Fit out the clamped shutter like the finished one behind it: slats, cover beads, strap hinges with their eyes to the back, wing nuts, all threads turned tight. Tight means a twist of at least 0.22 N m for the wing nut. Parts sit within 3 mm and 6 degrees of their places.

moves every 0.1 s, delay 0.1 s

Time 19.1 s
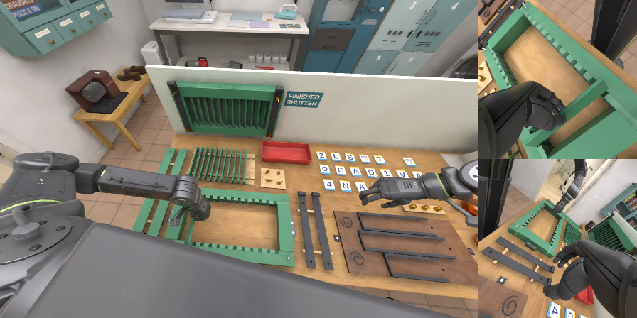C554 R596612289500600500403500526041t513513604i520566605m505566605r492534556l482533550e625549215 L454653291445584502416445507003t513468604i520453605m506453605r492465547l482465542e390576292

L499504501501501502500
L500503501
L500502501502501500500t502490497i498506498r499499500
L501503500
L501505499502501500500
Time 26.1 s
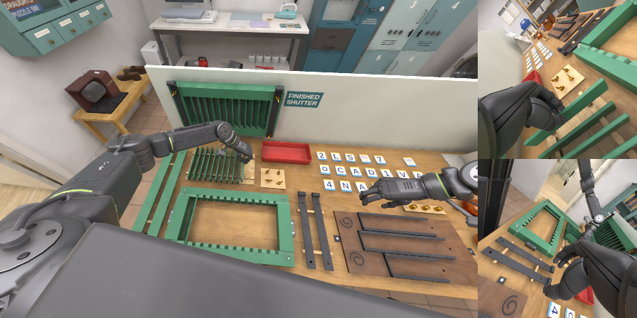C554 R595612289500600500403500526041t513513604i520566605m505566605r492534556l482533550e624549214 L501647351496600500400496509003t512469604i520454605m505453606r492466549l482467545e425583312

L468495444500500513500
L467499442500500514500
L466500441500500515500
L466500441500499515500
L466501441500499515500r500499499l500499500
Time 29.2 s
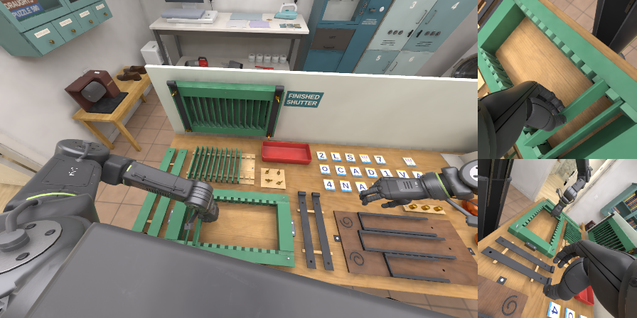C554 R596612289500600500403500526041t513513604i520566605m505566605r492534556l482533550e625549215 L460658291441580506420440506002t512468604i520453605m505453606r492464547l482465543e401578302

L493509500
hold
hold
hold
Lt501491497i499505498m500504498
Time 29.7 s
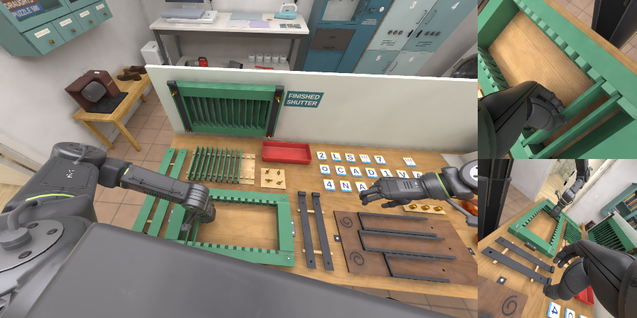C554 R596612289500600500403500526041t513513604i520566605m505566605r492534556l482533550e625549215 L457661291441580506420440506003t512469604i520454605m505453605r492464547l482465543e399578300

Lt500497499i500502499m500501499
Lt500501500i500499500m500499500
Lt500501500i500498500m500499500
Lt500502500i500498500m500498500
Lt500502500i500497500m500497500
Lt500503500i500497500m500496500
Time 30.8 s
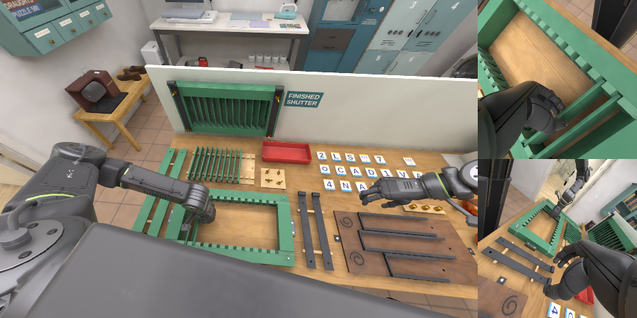C554 R596612289500600500403500526041t513513604i520566605m505566605r492534556l482533550e625549215 L457661291441580506420440506013t512473605i520448605m505448606r492465550l482466546e399578300

L514478499r500500503l500500501
L519468504500500499500r500500502l500500501
L521466512500500496500l500500501
L523474528499500492500r500500502l500500501
L525486542498501488500l501501502e503486509
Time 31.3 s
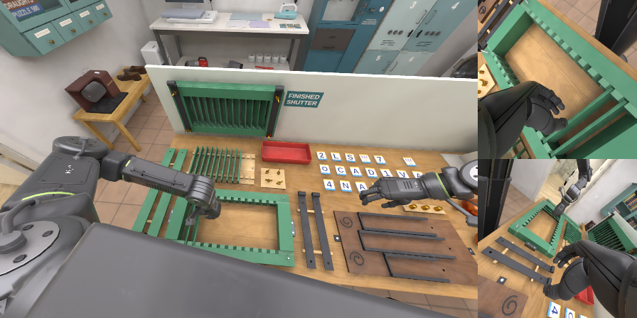C554 R595612289500600500403500526041t513513604i520566605m505566605r492534556l482533550e624549215 L464651294443582506418443506013t512474605i520448605m505448606r492466554l481466548e401576303

L526495552498500485500e505488509
L526498555499500483500e506491508
L527499556499500483500
L527499556499500483500
L527499557499500482500
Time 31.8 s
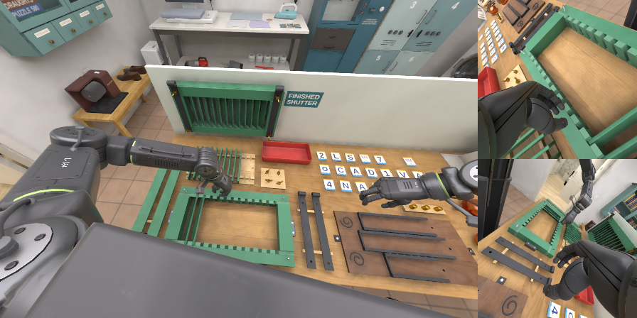C554 R596612289500600500403500526041t513513604i520566605m505566605r492534556l482533550e625549215 L477649316462593503408462508013t512474605i520448605m505448606r492466555l482467550e404571307

L526499557499500482500
L526500556499500483500
L526500556499500483500
L526500556499500483500
L525503553500500483500
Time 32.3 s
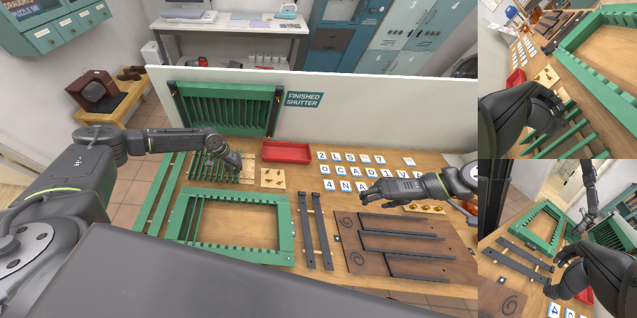C554 R595612289500600500403500526041t513513604i520566605m505566605r492534556l482533550e625549215 L489649341487599500401487509013t512474605i520448605m505448606r492466555l482467550e412574311

L519513541500500487500
L512525525500499492500
L505531511e524518498
L501528503501500498500
L499518500
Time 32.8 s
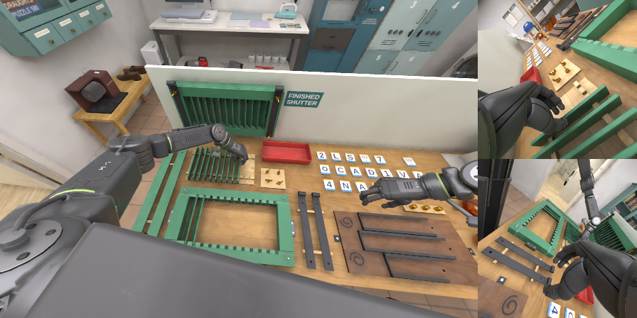C554 R595612289500600500403500526041t513513604i520566605m505566605r492534556l482533550e624549214 L497657355501600499400502509013t512474605i520448605m505448606r492466555l482467550e425583312

L499509499
hold
hold
hold
hold
Lt501497500i500503500m500504500
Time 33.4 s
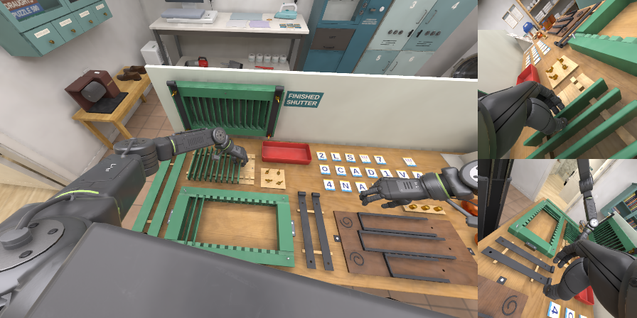C554 R595612289500600500403500526041t513513604i520566605m505566605r492534556l482533550e624549215 L497660355502600500400502509013t512474605i520448605m505448606r492466555l482467550e427585311

Lt501495500i500505500m500506500
Lt500495500i500505500
Lt500495500i500506500m500506500
Lt500500499i500506500m500501499
Lt501496498i499502499m500503498
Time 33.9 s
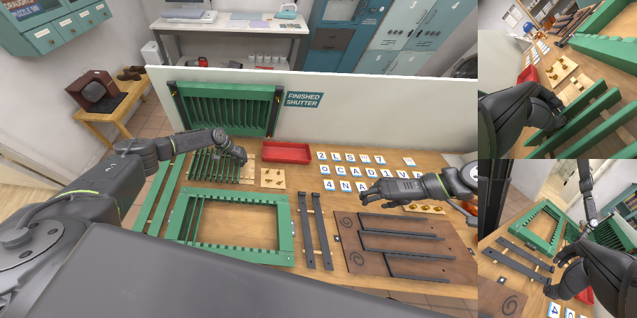C554 R595612289500600500403500526041t513513604i520566605m505566605r492534556l482533550e624549215 L497660355502600500400502509004t512470605i521453606m505453606r492466555l482467550e427585311

Lt501491497i498503498m500504497r500500498l500500499
Lt501485495i498504497m500506497l500500498
Lr500500497
Lt501488496i499506498l501500498
L499497499r500500498l501500498
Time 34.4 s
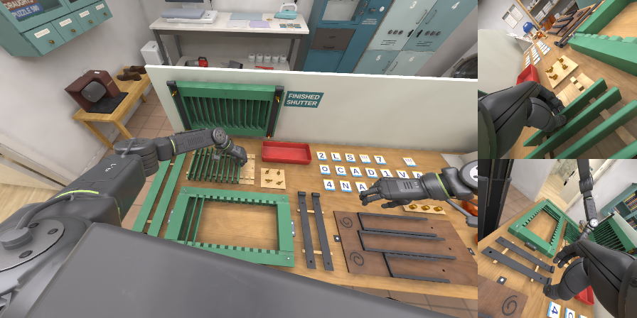C554 R595612289500600500403500526041t513513604i520566605m505566605r492534556l482533550e624549215 L497660355502600500400502509003t513469604i520453605m506453605r492466553l482467548e427585311

L499487499r500500498
L498475497
L496462491500500502500r500500498l500500498
L493457482500500505500
L488467467500500509500e470471501
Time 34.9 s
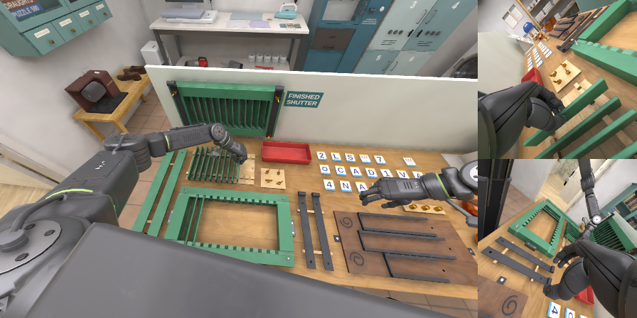C554 R595612289500600500403500526041t513513604i520566605m505566605r492534556l482533550e624549214 L496651354501600500400501509003t513469604i520454605m506453605r492466551l483467545e423582312

L483482452500499512500r500500498l500499499e470473498
L479494442500499514500e473478496
L478498439500500515500
L478500438500500515500
L479500439500500515500t502488496r499499499l500499499
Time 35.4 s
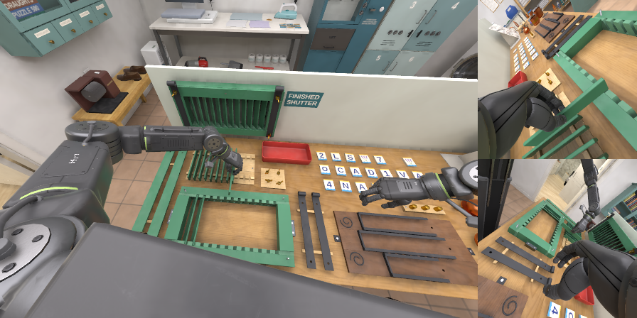C554 R595612289500600500403500526041t513513604i520566605m505566605r492534556l482533550e625549215 L488645333482598501402482508003t513469604i520454606m506453605r492466549l482466544e410571311

L479501438500500515500
L479501439500500516500
L478501439500500516500
L478501439500499516500r500499499e501506498
L479503440500499515500e504509499
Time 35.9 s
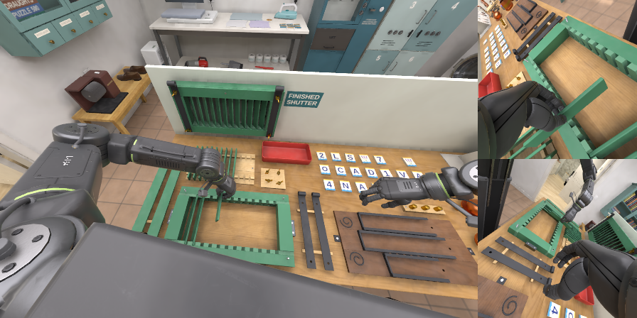C554 R595612289500600500403500526041t513513604i520566605m505566605r492534556l482533550e625549215 L478645307460592502409460508003t513469604i520453606m506453605r491465548l482465543e405570308

L480507445500500514500e507512500
L482515462500500510500
L485521481
L490518494
L494510499
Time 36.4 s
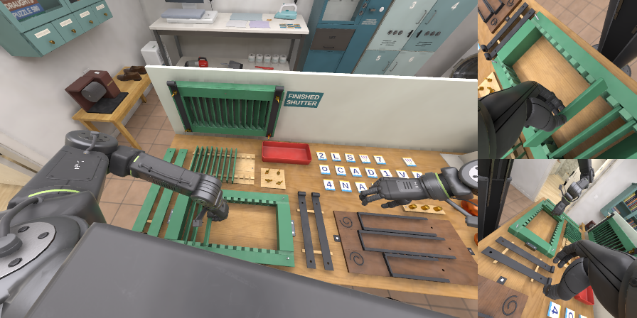C554 R595612289500600500403500526041t513513604i520566605m505566605r492534556l482533550e624549215 L470650290446584502416446507003t513469604i520453606m506453605r491465547l482465543e406575307

hold
hold
hold
L499503499500501504500
L499506500500502508500e519501511
L499507500501502508500e520498513
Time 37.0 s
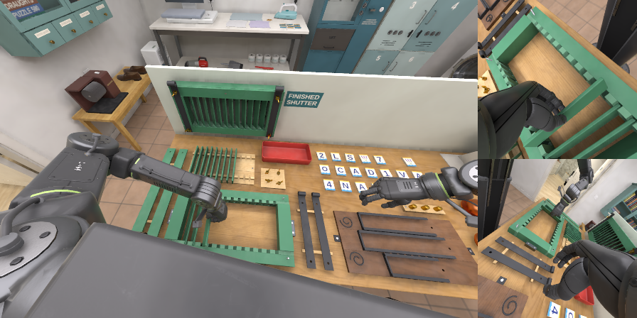C554 R596612289500600500403500526041t513513604i520566605m505566605r492534556l482533550e625549215 L469653290444583502417444508003t513469604i520453606m506453605r491465547l482465543e406576307

L499505501e514496510
L499503501e507497505
L500503501501501500500
L501503500
L501504499502501500500
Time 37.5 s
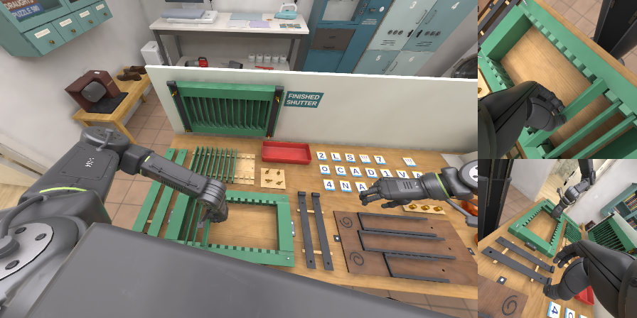C554 R595612289500600500403500526041t513513604i520566605m505566605r492534556l482533550e624549215 L469655291439579504421439508003t513469604i520453606m506453605r491465547l482465543e412575310

L499506498
L495507498501501500500
L491510499
L487512500
L486514500
